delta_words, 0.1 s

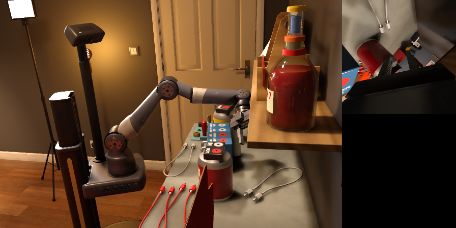R 266 539 1138, -11 52 -85, 72 -55 -43, 40. Base. Camera 733, -3 34 94, 100 8 0

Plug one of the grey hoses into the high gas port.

R right 28 down 26 near 20 ccw 3 tipleft 7
